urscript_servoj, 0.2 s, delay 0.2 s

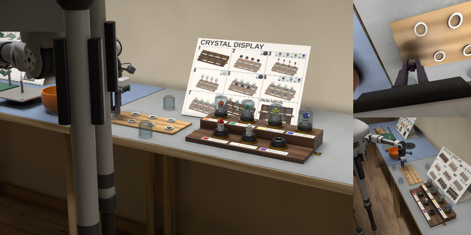R joints -43 85 93 126 96 90 128, 609 -133 841, 1 0 -100, -51 -86 0, 21. Torso joints 617. Base. Camera -1148 -323 1355, 96 -2 -29, -2 -100 0
servoj([-0.7527, 1.4826, 1.6207, 2.1912, 1.6778, 1.5792, 2.2394])
rq_move(207)
set_torso([0.617])
set_base([0.000, 0.000, 0.0000])

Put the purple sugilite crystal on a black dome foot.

servoj([-0.7179, 1.5245, 1.5471, 2.2024, 1.6006, 1.6155, 2.1964])
rq_move(218)
